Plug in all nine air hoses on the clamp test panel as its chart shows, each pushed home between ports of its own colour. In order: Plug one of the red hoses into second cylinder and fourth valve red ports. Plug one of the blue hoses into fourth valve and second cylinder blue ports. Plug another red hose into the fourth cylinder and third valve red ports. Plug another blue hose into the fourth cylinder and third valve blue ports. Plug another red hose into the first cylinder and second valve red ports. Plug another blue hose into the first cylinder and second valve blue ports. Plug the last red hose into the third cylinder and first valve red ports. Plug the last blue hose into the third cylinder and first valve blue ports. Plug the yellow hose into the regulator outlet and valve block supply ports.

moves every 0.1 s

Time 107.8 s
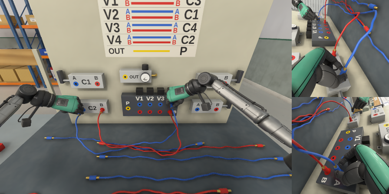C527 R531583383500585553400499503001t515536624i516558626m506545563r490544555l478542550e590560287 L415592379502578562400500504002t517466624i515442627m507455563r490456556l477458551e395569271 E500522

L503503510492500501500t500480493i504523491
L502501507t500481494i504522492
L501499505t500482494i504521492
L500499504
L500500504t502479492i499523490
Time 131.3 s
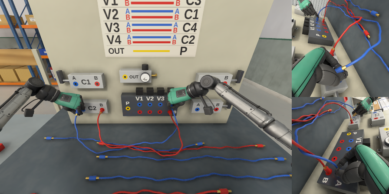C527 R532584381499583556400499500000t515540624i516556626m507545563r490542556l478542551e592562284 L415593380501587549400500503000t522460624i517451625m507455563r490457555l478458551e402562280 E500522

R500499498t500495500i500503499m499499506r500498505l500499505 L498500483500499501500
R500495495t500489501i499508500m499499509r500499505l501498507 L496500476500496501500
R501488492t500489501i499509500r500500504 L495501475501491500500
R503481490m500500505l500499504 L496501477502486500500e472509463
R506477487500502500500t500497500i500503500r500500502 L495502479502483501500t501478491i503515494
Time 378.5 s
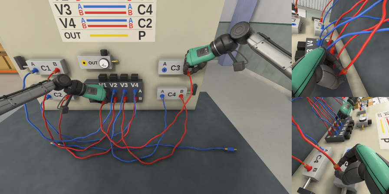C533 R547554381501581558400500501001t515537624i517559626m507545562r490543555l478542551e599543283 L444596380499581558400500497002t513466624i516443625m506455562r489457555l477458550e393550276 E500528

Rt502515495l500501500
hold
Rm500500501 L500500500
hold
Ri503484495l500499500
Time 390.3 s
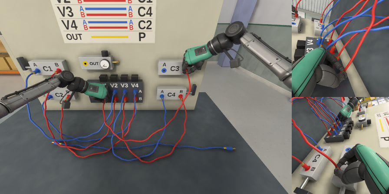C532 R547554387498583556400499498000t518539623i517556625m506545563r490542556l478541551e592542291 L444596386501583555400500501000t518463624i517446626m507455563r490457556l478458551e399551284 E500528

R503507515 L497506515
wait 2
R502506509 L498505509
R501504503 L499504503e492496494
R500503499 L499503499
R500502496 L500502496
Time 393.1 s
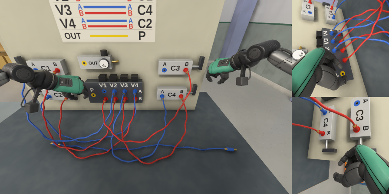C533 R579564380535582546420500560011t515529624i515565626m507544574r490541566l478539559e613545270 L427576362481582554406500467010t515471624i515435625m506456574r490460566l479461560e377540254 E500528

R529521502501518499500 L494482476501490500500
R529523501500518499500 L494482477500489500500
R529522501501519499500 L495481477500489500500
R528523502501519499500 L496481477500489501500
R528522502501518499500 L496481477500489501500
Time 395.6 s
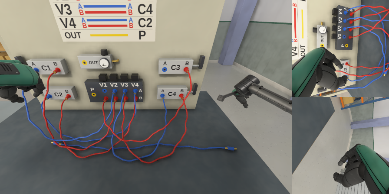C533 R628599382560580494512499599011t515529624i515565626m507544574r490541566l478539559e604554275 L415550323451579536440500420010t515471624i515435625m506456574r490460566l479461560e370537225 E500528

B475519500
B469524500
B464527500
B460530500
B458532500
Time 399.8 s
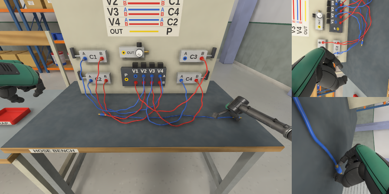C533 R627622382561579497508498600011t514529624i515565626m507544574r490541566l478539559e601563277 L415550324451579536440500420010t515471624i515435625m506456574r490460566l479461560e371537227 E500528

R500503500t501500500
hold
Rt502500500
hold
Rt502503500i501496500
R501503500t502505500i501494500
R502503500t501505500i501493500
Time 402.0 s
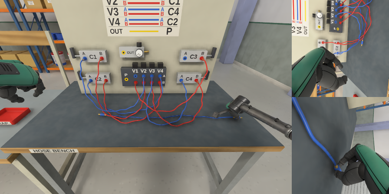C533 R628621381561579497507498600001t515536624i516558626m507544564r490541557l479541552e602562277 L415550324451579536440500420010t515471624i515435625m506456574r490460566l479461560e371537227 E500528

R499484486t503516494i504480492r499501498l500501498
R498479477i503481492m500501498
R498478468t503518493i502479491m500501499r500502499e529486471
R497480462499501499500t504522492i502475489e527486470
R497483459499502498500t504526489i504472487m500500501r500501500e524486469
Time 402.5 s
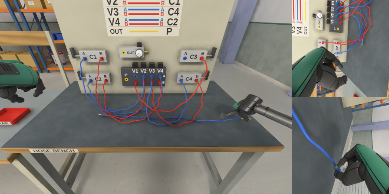C533 R626610367562578497508497600002t515534624i516558626m507545562r490543555l478542550e614557264 L415550324451579536440500420010t515471624i515435625m506456574r490460566l479461560e371537227 E500528

R496487458499502498500t505530487i506470485
R497489457498502497500t505533484i507467482
R498489458498502497500t506536481i508464479
R498491463t506536482
R499493471499501499500i508464479
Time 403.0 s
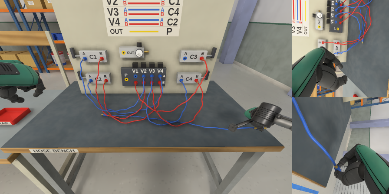C533 R625604346566575495510498599001t515535624i516558626m507545563r490543556l478542550e623550248 L415550324451579536440500420010t515471624i515435625m506456574r490460566l479461560e371537227 E500528

R499497484499501499500
R500499495
Rt505533484i507467482
Rt504525490i505474488m500500499
R500499498t503517494i503481493r500501499
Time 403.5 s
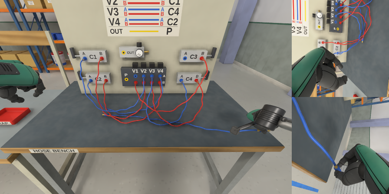C533 R625604343566575494511498599001t515535624i516558626m507545563r490543556l478542550e625549245 L415550324451579536440500420010t515471624i515435625m506456574r490460566l479461560e371537227 E500528

R500497488499501499500i503482493
R500494478
R500491469499501498500r500499500
R501489464499501497500t502521492i504477490m500500501
R502487463499501497500t503525490i505474488
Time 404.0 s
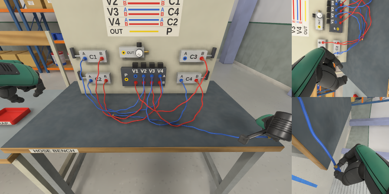C533 R625600329569572493512499599002t516535624i518558626m507545562r490543555l478542550e627544237 L415550324451579536440500420010t515471624i515435625m506456574r490460566l479461560e371537227 E500528

R503485464499502498500t503528488i505471486
R505482466499502498500t504531486i504468483
R507479468499502498500t505534483i507465480
R509475470499502497500t505536482i507464479
R511472473e496484468
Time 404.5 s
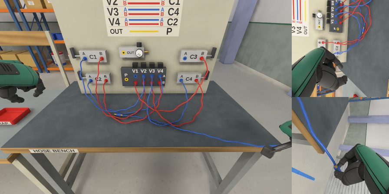C533 R629588312572569490514499599001t515535624i516558626m507545563r490543555l478542550e628533220 L415550324451579536440500420010t515471624i515435625m506456574r490460566l479461560e371537227 E500528

R512470477499502498500
R513468481499502498500t504533484i507466481
R513467484499501497500t504529486i506469484
R513466485499501497500t503522492i504477490m500500499r499501500
R514466487500502497500t502516494i503481493
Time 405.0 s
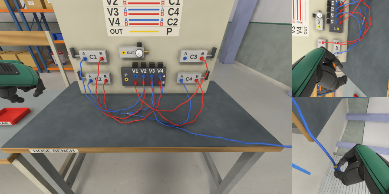C533 R636571303575565488517500599002t515535624i517558626m507545562r490543555l478542550e624527206 L415550324451579536440500420010t515471624i515435625m506456574r490460566l479461560e371537227 E500528

R514465489500502498500
R514464490499501498500t502517494
R515464490499501497500
R515464491499502497500e497501491
R514465492499502497500
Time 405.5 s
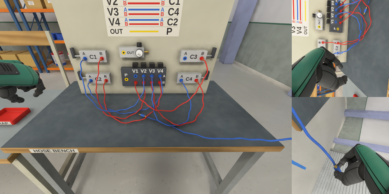C533 R643554298577562485519500598002t516534624i516558626m507545562r489544555l478542550e622525199 L415550324451579536440500420010t515471624i515435625m506456574r490460566l479461560e371537227 E500528

R514464493500501497500
R515464494500501497500
R515463494
R514464494t502519493i504479491m500500501
R513467494t501518494i503481492
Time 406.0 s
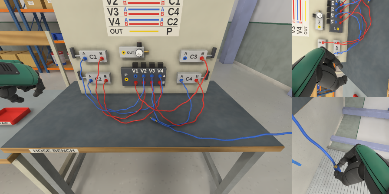C533 R651533294579559484520499598002t516534624i517558626m507545562r489544555l478542550e621524197 L415550324451579536440500420010t515471624i515435625m506456574r490460566l479461560e371537227 E500528

R511472496t501519493i503479491
R508479497t501518494i503481493
R506485498i504482493
R503492499
hold
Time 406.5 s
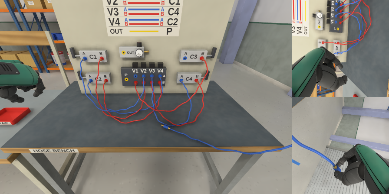C533 R655524293579559484520499598002t514535624i519558626m507545563r489544555l478542550e621524199 L415550324451579536440500420010t515471624i515435625m506456574r490460566l479461560e371537227 E500528

hold
hold
Rt505517494i500481492
hold
hold
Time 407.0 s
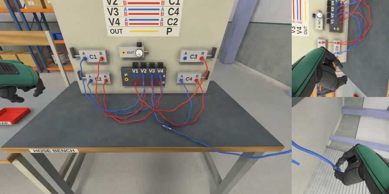C533 R655524293579559484520499598002t514535624i520558626m507545563r489544555l478542550e621524199 L415550324451579536440500420010t515471624i515435625m506456574r490460566l479461560e371537227 E500528

hold
hold
Rt506518494i499481492
hold
hold
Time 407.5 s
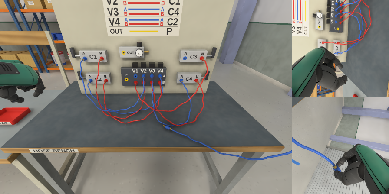C533 R655524293579559484520499598002t517534624i519558626m507545563r489544555l478542550e621524199 L415550324451579536440500420010t515471624i515435625m506456574r490460566l479461560e371537227 E500528

hold
hold
hold
hold
hold
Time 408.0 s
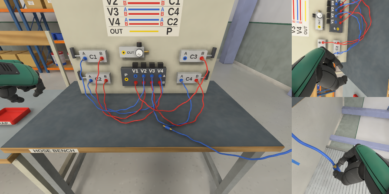C533 R655524293579559484520499598002t518534624i519558626m507545563r489544555l478542550e621524199 L415550324451579536440500420010t515471624i515435625m506456574r490460566l479461560e371537227 E500528

hold
hold
hold
hold
hold
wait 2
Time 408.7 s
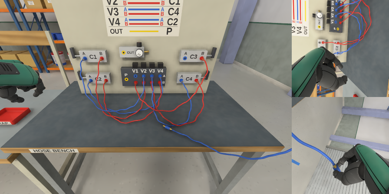C533 R655524293579559484520499598002t518534624i519558626m507545563r489544555l478542550e621524199 L415550324451579536440500420010t515471624i515435625m506456574r490460566l479461560e371537227 E500528

hold
hold
hold
R507497495 L512503503
R515494492 L526506507500499500500
R522491493e500503498 L539510511
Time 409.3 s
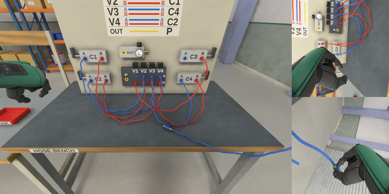C533 R658523291579559484520499598002t518534624i519558626m507545563r489544555l478542550e621524197 L420551325451579536441500419010t515471624i515435625m506456574r490460566l479461560e371536232 E500528

R526490499 L546513513500499500500
R520492513 L549517514501499500500
R510494526t503520492i501480491 L548519513501498500500
R501494533500499499500t503524490i502477489 L547519513
R496494533500497500500t502520493i501480492 L547520513500499500500e525501548
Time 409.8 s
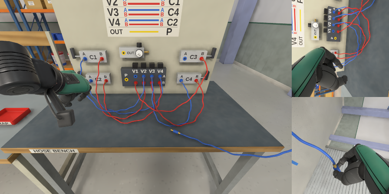C533 R665519299579559484520499598002t518534624i516558626m507545563r489544555l478542550e625526208 L444560332450579535443500418010t515471624i515435625m506456574r490460566l479461560e379536259 E500528

R494494532500495500500i503481493 L547521513500499499500e531500546
R494494532500494500500t501518494i503483494 L547521512501499499500
R493494532500494500500i503482493 L546522511501499500500
R492494532500494501500t501519493i503479492 L546523512501499500500
R492493532500494501500t500517494i503482493 L546522513500499500500
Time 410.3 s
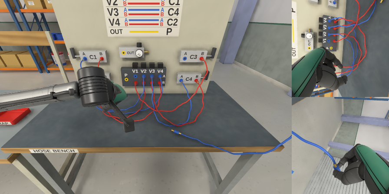C533 R662517315580560491511500599002t519535624i516558626m507545563r489544555l478542550e628534229 L466570338449579534445501417010t515471624i515435625m506456574r490460566l479461560e397539281 E500528

R492493532500494500500 L546522512500499500500
R492493531501494500500t500519492i502479491 L546521512501499499500e543506525
R491493531501494500500t500519493i504480492 L546521511501499499500
R491493531500494500500 L546519512501499500500
R491493531500494500500t500523491i503476490 L547519512501499500500
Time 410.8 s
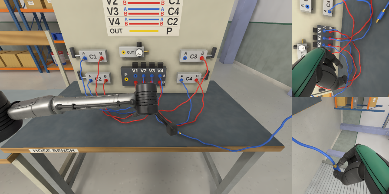C533 R658513332579562500501500600002t518535624i518558626m507545563r489544555l478542550e623540252 L491582344449579533447501415010t515471624i515435625m506456574r490460566l479461560e421543294 E500528

R492493528500494500500t502527489i503473487 L548518513500499499500
R493494524501495500500t503530486i503469484 L548517513500499499500e549506507
R495495517501496500500t505533484i505466481 L548516513
R497497511t505532485i506468483 L547516513501499499500
R499498506500499500500t504524490i504475489m500500499 L546519513
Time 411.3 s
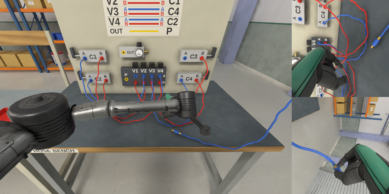C533 R654511345578562507492500600001t515535624i516558626m507545563r489544555l478542550e618539262 L517591351448579532449501414010t515471624i515435625m506456574r490460566l479461560e449547298 E500528

Rt504517494i503482493 L544522512501499499500
Rt503517494 L536526510
L526527508e532518487
L513525505e518518490
L505520502
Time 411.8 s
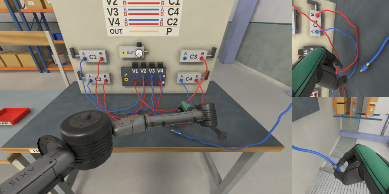C533 R654511346578562507491500600002t516535624i517558626m507545562r489544555l478542550e617539263 L536604356448579531451502413010t515471624i515435625m506456574r490460566l479461560e469555292 E500528

L500512501
L499504501
hold
hold
hold
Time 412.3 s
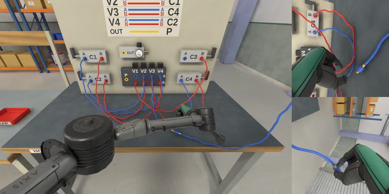C533 R654511346578562507491500600002t516535624i517558626m507545562r489544555l478542550e618539263 L537608357448579532451502413010t515471624i515435625m506456574r490460566l479461560e470557291 E500528

hold
hold
hold
hold
hold
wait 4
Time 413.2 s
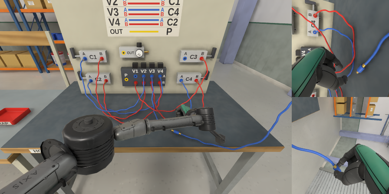C533 R654511346578562507491500600002t516535624i517558626m507545562r489544555l478542550e618539263 L536608357448579532450502413010t515471624i515435625m506456574r490460566l479461560e470557291 E500528

L505509494500502500500
L509519490500503500500
L507528492500503500500e505520492
L502531497
L500525499
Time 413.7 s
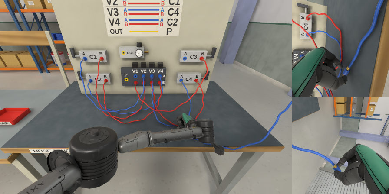C533 R654511346578562507491500600002t516535624i517558626m507545562r489544555l478542550e618539263 L539619354449580533448502415010t515471624i515435625m506456574r490460566l479461560e472564289 E500528

L500514500
L499506499
hold
L499502500
Lt502501500
hold
R500500500 Lt503501501i500502500
hold
Lt504502501
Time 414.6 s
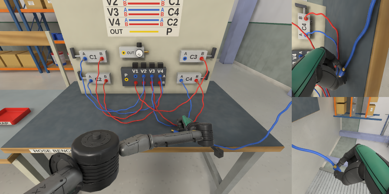C533 R654511346578562507491500600002t516535624i517558626m507545562r489544555l478542550e618539263 L539622354450579534447503415010t513470624i515435626m506456574r490460566l479461560e472565288 E500528

L499503501t503496500i501506500
Lt502495500
Lt502494500i501506500
L498504501t501494500i501508500
Rt504518494m499500501 Lt501494500i501509499
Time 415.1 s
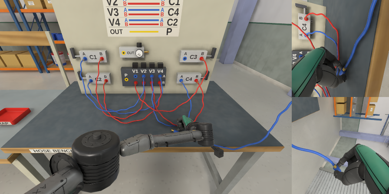C533 R654511346578562507491500600002t516535624i517558626m507545562r489544555l478542550e618539263 L540622354450579534447503415004t514466625i515438627m506456574r490460566l479461560e473565288 E500528

L498504501t501498500i501507499
Lt502489496i502514495m500500499r500499499l500499499
Lt503479492i504524490m500500497r500500497l500500497
Lt504472487i506530485
L498504499499500501500t504474489i506530486m500500497r500500497l501500497
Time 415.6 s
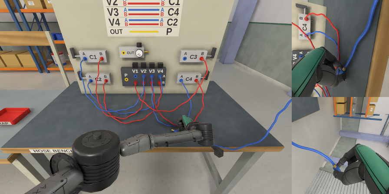C533 R654511346578562507491500600002t517534624i517558626m506545563r489544555l478542550e618539263 L540622355450579535447503415001t514464624i515440627m506456573r490460564l479461558e473565288 E500528

Lt504473489i506531486m500500497r500500497l501499497
Lt504474489m500500497r500500497
Lm500500497r500500497l500500498
L498504500m500500497r500500497l500500498
Rt501518494
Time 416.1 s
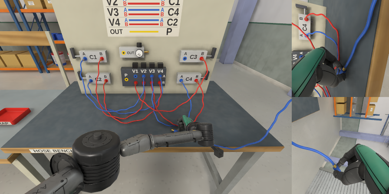C533 R654511346578562507491500600002t518534624i517558626m506545563r489544555l478542550e618539263 L540622355449579535447503415000t514464624i515440627m506456567r490460559l479460553e473565288 E500528

Lm500500497r500499498l500499498
L498503500t505466483i508537479m500500497
L498502500t505465482i508539478r500499498
L498501500m500499498r499499499l500499499
L498499499t506464481m500499498
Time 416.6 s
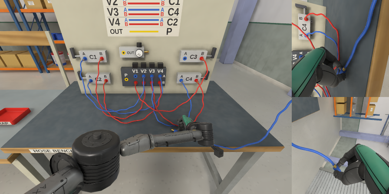C533 R654511346578562507491500600002t517534624i517558626m506545563r489544555l478542550e618539263 L540622355449579534447503415000t514463624i516441626m507456564r490459557l479459552e473565287 E500528

R495500500 L498496499
R488502499 L499492500r500498499
R478504498500497501500 L498483498500501500500t505472487i506533484l500499499
R469506497499493501500 L497472495500503500500t504480492i504525489m500500499r500499498
R462507496498489502500t502520492i502480492 L493466489499507500500t503483494i503522492r500499499
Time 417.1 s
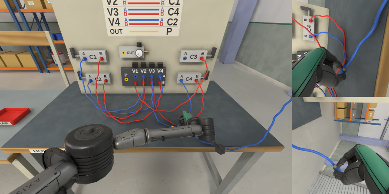C533 R643513346577563512484500599002t517534624i517558626m506545563r489544555l478542550e618541261 L538613353450579536444503417001t514464624i516441626m507455562r490457555l478458551e469563290 E500528

R459508496497485503500t503524490i503477489 L487466481499510500500t504479492i504525490
R458508495496483503500t503527488i504473487e505503491 L479470477499512500500t504475489i505528487e454490514
R458508495497482503500t504530486i506470485 L471476476499512500500t504471487i506531485m500500501e449490511
R458508495497482504500t504533484i507467483 L466478480498512500500t505468485i507534482
R458508496496481504500t504536481i508464479 L464475487498512500500t506464482i507537479
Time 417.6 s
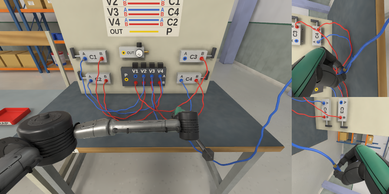C533 R621517344567567531455504589001t517536624i516558626m506545563r489544555l478542550e621543257 L525599342460580545427502431001t514464624i516442626m507455563r490457555l478458550e445558296 E500528

R459508496496481504500 L464472494498512500500t506463481i507538478
R459508496497482504500 L465471498498512500500i508538478
R459508496497482503500 L466469500498512500500
R459508497497481503500 L466467501499513500500e455481490
R459508497496481504500 L467467502499513500500
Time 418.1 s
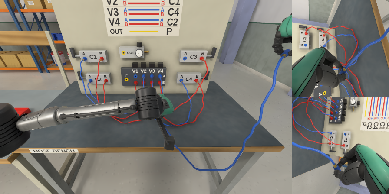C533 R599522342550573547428506569001t517536624i516558626m506545563r489544555l478542550e620546258 L508583341471581552413501450001t514464624i516442626m507455563r490457555l478458550e419551293 E500528

R459508497496482504500 L467466502498512500500
R459508497497482503500 L468466502498512500500
R459508497497482503500t503535482 L468466501499513500500
R459508497497482503500 L468466500499513500500
R459508497496482503500 L469466498498512500500
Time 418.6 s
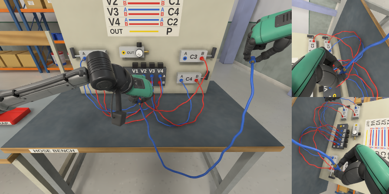C533 R578526341532577555410505544001t517536624i516558626m506545563r489544555l478542550e616550264 L493567342482581555405500469001t514464624i516442626m507455563r490457555l478458550e400543283 E500528

R460508497496482503500t502532484i507466482 L469466497498512500500
R460508498497482503500t502528487i506469485 L468466496498513499500
R460508498497482504500t502526488i506471486 L466468496498513499500
R459507499497482504500t500518493i504479491m500500499 L464470495499512500500
R460506500497484503500t500516494i504481492 L464475496499510500500e482494479
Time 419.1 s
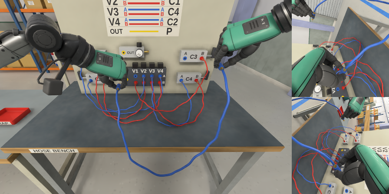C533 R554531340506582557400501509001t516535624i518558626m506545562r489544555l478542550e609553273 L474548339496582556400500493001t514464624i516442626m507455563r490457555l478458550e388539272 E500528

R462504501498489502500 L466482499499507500500e485495481
R469502501499494501500 L471489501
R477501501 L478495502
R486501501t505517494i499482493m500500501 L488498501499500500500t506470486i506531484m500500499
Lt505478491i504523490
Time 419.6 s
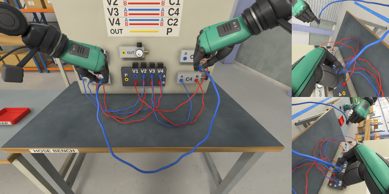C533 R541532341501583556400500501001t513535624i518558626m506545562r489544555l478542550e602554279 L463545340499583556400500497001t514464624i516442626m507455562r490457555l478458550e383538265 E500528

R499499500 Lt505482493i503520492
L500500500
hold
B501500500
B504498500
